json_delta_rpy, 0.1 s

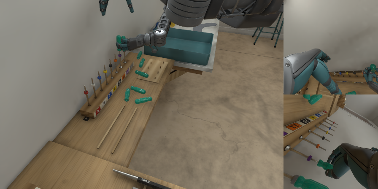R 513 -167 197, 80 -58 -13, 59 81 6, 20, tips 15 27 124, 24 61 126, 6 62 125, -10 43 56. L 514 -7 422, 0 0 -100, -100 0 0, 96, tips 15 12 123, 21 -106 124, 4 -106 125, -13 -107 122. Base. Camera 532 822 667, -11 -75 -65, -99 14 0

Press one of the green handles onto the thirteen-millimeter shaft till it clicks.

{"right": {"position": {"x": 0.0, "y": 0.1, "z": -3.3}, "rotation": {"roll": 0.6, "pitch": 0.4, "yaw": 0.0}, "grip": 0.06, "thumb": {"thumb_x": 1.1, "thumb_y": 4.1, "thumb_z": -1.5}, "index": {"index_x": 0.2, "index_y": -4.0, "index_z": -2.1}, "middle": {"middle_x": 0.4, "middle_y": -1.8, "middle_z": -1.2}}}
